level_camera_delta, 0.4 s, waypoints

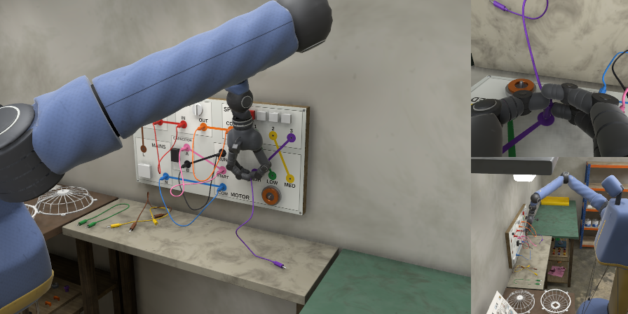R 40 499 1398, 11 98 19, -91 2 41, 0, tips 0 -11 158, 15 -2 158, -15 13 161. Base. Camera 1526, 0 29 96, 100 1 0

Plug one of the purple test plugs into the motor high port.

R506500511500500500500t500520485i500487490m500479487 B500500500
